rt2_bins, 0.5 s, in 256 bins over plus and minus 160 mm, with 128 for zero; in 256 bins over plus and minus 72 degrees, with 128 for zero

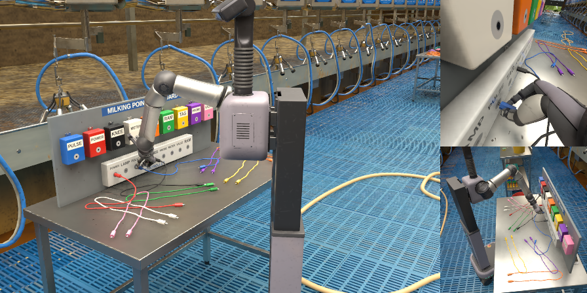R 514 -337 873, 61 -19 -77, -53 -82 -21, 3, tips 14 27 105, 13 48 106, 5 38 52, -9 36 46. Base. Camera -14 1433 1530, 9 -95 -30, -100 -10 0

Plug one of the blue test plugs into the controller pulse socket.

0 134 126 129 128 128 128 255 128 128 127 128 128 128 128 128 128 128 128 128 128 128 128
